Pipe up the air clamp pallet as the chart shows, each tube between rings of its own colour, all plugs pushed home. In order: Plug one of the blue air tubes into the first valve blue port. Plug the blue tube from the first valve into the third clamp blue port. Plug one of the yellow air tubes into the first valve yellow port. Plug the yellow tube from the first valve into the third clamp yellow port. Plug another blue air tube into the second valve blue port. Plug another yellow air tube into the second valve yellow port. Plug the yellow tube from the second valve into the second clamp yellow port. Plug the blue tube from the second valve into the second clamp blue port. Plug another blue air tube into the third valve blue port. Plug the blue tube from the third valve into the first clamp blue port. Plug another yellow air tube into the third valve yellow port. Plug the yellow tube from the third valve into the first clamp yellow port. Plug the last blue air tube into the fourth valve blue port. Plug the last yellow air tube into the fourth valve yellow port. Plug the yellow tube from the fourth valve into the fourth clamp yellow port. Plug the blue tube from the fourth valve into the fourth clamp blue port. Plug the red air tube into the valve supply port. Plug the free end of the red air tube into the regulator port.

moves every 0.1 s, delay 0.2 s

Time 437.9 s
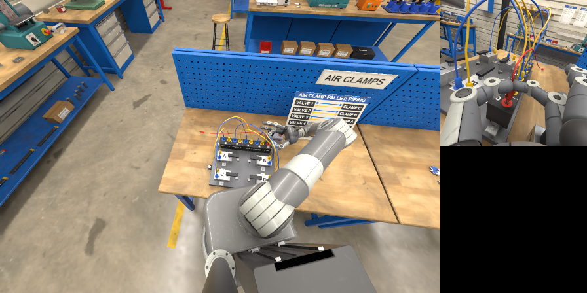C559 R570692380403507478477484596000t500488660i530602673m500506662r470603673e603617335

Rm500468474r500499500
Rt500521484i500499501m500467473
hold
Rt500521483i500498501m500466472r500499501
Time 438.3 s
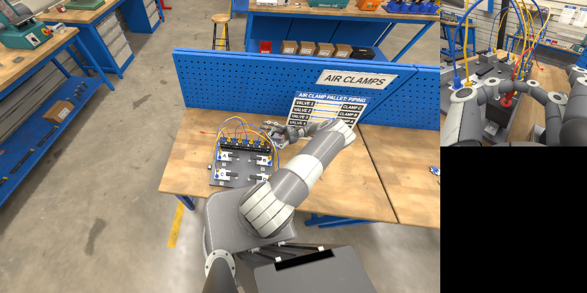C559 R570692381403507478478484596000t500488660i530603672m500507662r470602672e603618336

Rt500522482m500466471
Ri500498501m500465471r500498501
R503509497501499498500m500465470
R503509497502500497500t500523481i500499501
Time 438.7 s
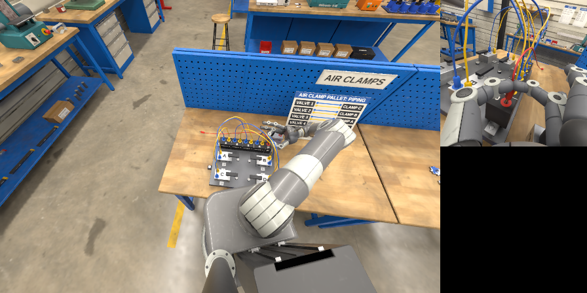C559 R570692381403507478477483596000t500488660i530601673m500507662r470601673e603618336

R503509496502500496500i500499501m500464469r500499501
R503510496502499495500t500524480i500498501r500499501
R503510497503499495500m500463468r500498501
R504510497503499495500m500463467e496493504
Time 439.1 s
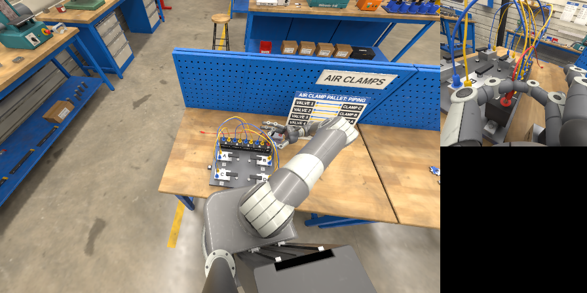C559 R570693381403513479477481595000t500488660i530600674m500507661r470600674e602613336

R505510496502500495500t500525479i500499500m500462467r500498501e498493502
R503508497503500495500t500523481m500464470e499492501
R501508498503499496500e498493500
R500508499502499496500t500524480m500464469
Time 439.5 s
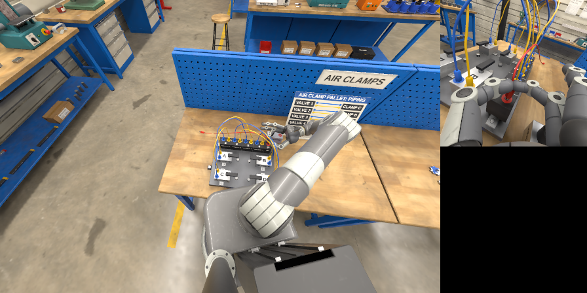C559 R570693380404520480476478594000t500488660i530597675m500506661r470597675e601608337

R500508499503500495500m500463469
R500509499503500495500m500463468
R500509499503499495500t500525479
R501510499503499496500i500499501m500462467
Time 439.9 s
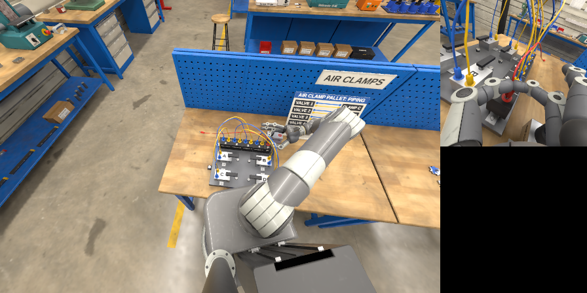C559 R570694381406527481474476594000t500488660i530597675m500506661r470597675e600603337

R501510499503499496500t500525478m500462466r500499500
R501511499503500495500t500526478i500498501m500461466
R501514499m500461465r500499500
R501517499r500499501
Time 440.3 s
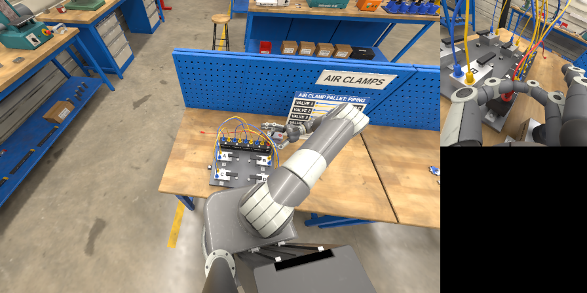C559 R570694380407533482473473592000t500488660i530597676m500506660r470596676e599598337

R501518499i500499500
Rt500526478
Rr500499500
Rm500461466
hold
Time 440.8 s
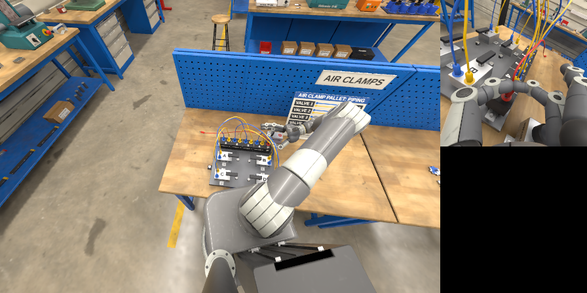C559 R570694381407534483473473592000t500488660i530594676m500506660r470594676e600598337

R501519499
R501521499
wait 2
R502522500
R502523500
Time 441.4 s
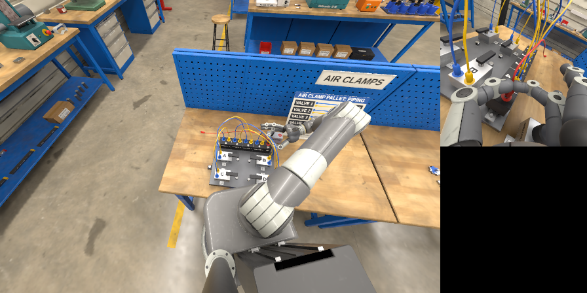C559 R570694381407534483473473592000t500488660i530594676m500506660r470595676e600598338

R501502503499500500500
hold
R499504503500500501500
hold
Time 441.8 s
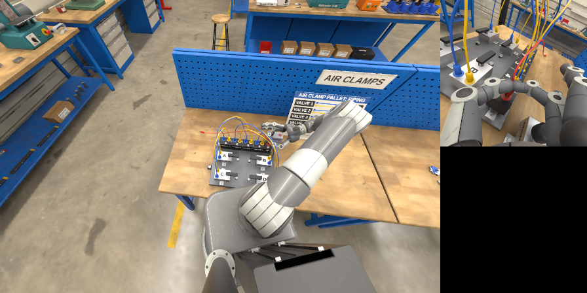C559 R570693380407534483473474593000t500488660i530594676m500506660r470595676e599597335

hold
R500504501498500503500
R500502500497500505500
R500501500496499506500
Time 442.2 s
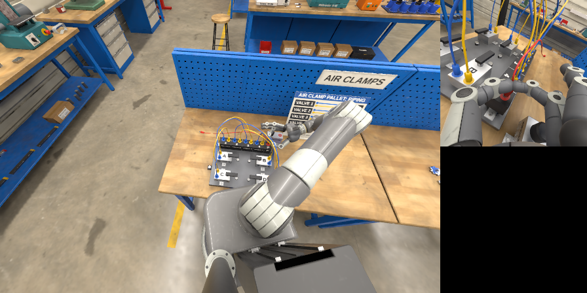C559 R570693381407532483474474593000t500488660i530594676m500505660r470595676e600598336

R500499500495499507500
R499498500495500507500
R500497499496500507500
R500496499496499507500t500524480i500498501m500465471r500498501
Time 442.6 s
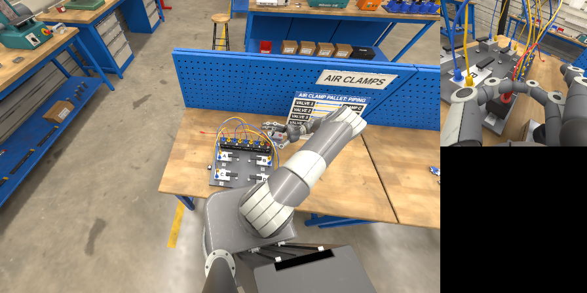C559 R570692380404522480475478594000t500488660i530594676m500505660r470595676e601605336

R500496500495499507500t500522482m500467474
R500497500495500506500t500524480i500499501m500464470r500499501
R500498499496500506500t500522482i500498501m500468474r500498501
Rt500519485i500494502m500472479r500494502
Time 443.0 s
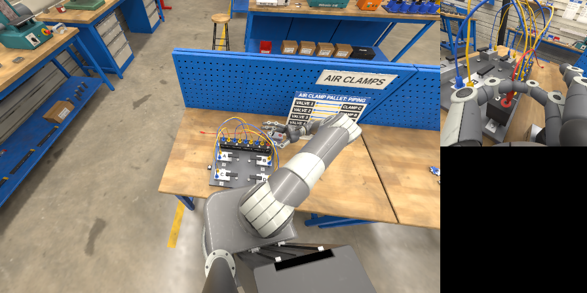C559 R570690380403511478477482596000t500488660i530593677m500505660r470593677e602612335

Rt500516488m500476484
Rt500514489i500498501m500479486r500498501
Ri500503499r500503499
Ri500504498r500504498
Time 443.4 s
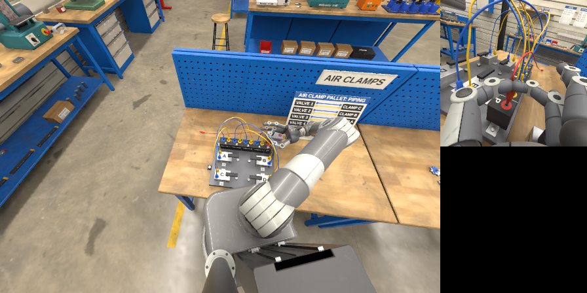C559 R570690380403508478477483596000t500487661i530588679m500505660r470588679e603615335

R502500500i500504498m500479486r500504498
R506499500500500501500
R506500500
R501503500i500502500
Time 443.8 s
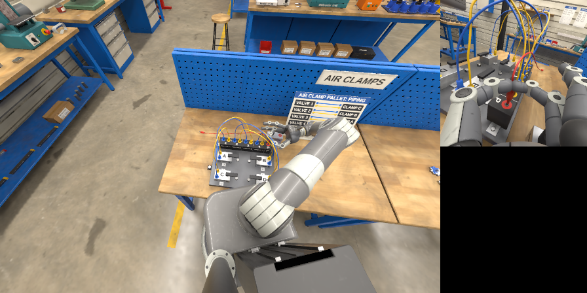C559 R572690380403507478477483596000t500487661i530593677m500505660r470593677e603616334

R496505500r500501500
R495506500
R496505500
R498505499t500516488m500477484
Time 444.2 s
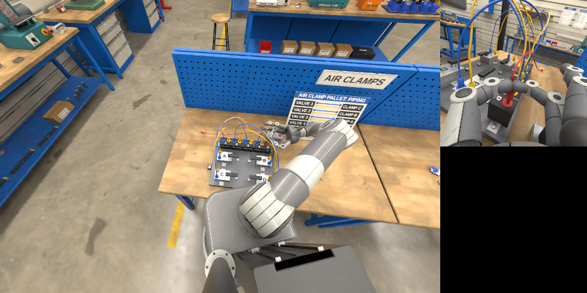C559 R571691380403507478477483596000t500487661i530595676m500505660r470594676e603617334

R500506499t500519486m500473481
R501507499t500521484m500470477
R502507499t500523481m500467473
Rt500525479m500465469
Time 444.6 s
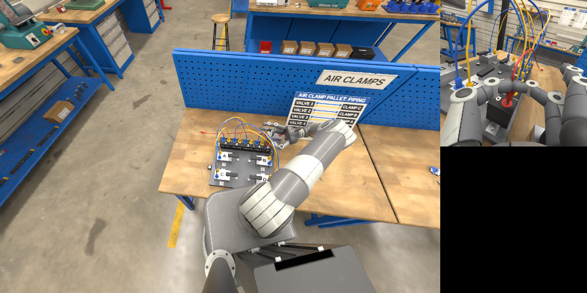C559 R570692380403506478478483596000t500487661i530595677m500505660r470594677e603618335

Rt500527477m500462466
R501506499
hold
R501507499
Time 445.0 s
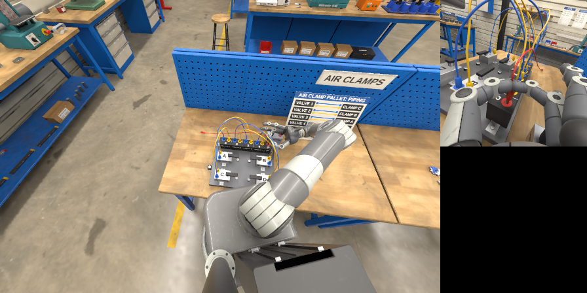C559 R570692381403506479478483596000t500487660i530595677m500505660r470594677e603618335

R501509499
R501507499
hold
hold
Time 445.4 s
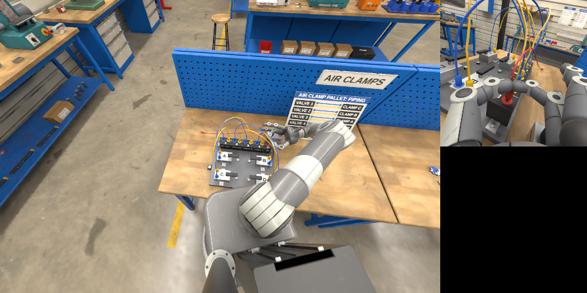C559 R571693381403507478478483596000t500487660i530595677m500505660r470594677e603619335

hold
hold
hold
hold
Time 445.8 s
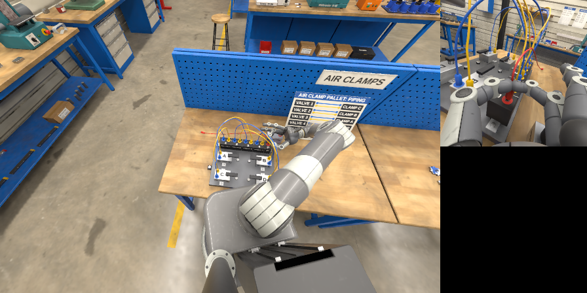C559 R571694380403507478478483596000t500487660i530595677m500505660r470594677e603620335

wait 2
R500505498501500498500
R500505499503500497500
R500505499503499496500
R500505499503499496500t500526479m500465469r500501500
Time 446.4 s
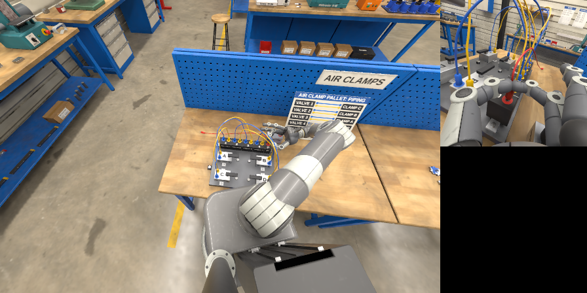C559 R571694380403508479478482596000t500487660i530595677m500504660r470594677e603618335

R500506499503500496500t500524481i500501499m500467473r500502499
R500506498503500495500t500522483i500503498m500470476r500503498
R500506498503499495500t500520484i500505497m500472479r500504498e495489505
R500507499502499496500t500518486i500506497m500475482r500506497e495491503
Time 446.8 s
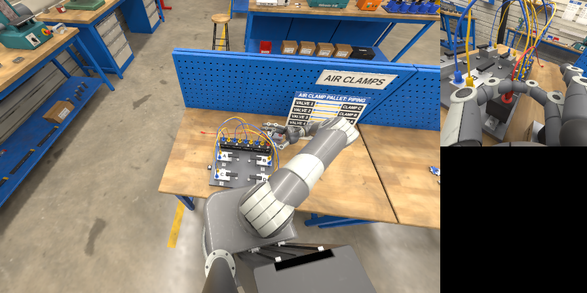C559 R571694380403515479477479595000t500487661i530595676m500505660r470595676e602612335

R500507499503500496500t500516488i500507497m500478485r500507497
R500507499503500495500t500514490i500507497m500481488r500507496
R500507499503499495500t500512492i500507496m500485491r500507496
R500508499503499496500i500506496r500506496
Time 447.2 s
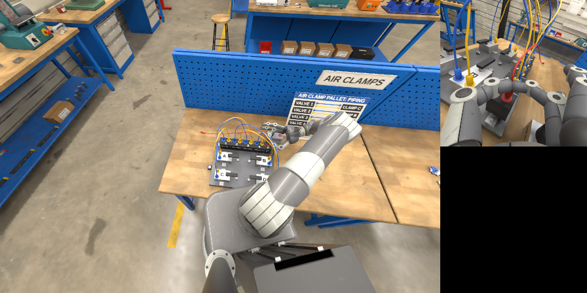C559 R570695381404521480475476594000t500487661i530603672m500505660r470602673e601607337

R500508499503500496500t500511492i500505497r500506497
R500508499503500495500i500504497m500484491r500504497
R500509499503499495500t500512492
R501510499503499496500t500512491i500501499m500483490
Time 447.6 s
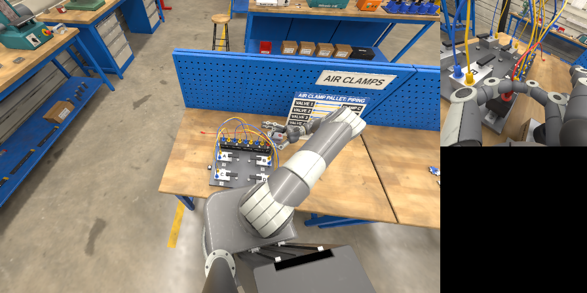C559 R570695381406528482474473593000t500487660i530610668m500505660r470610668e600602336

R501513499t500513491m500482490
R501516499m500481489
R501517499t500514490i500499501r500500501
R501517499500499498500m500480488r500499501
